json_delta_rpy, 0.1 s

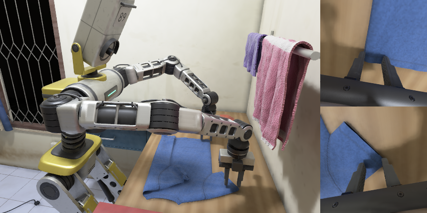R 576 -55 29, 0 0 -100, 100 1 0, 33. L 484 262 28, 0 0 -100, -100 0 0, 34. Base. Camera 441 -735 563, -18 92 -36, 98 19 1

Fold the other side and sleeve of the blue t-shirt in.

{"right": {"position": {"x": -0.4, "y": 0.0, "z": -4.4}}, "left": {"position": {"x": -0.2, "y": 0.7, "z": -4.5}}}
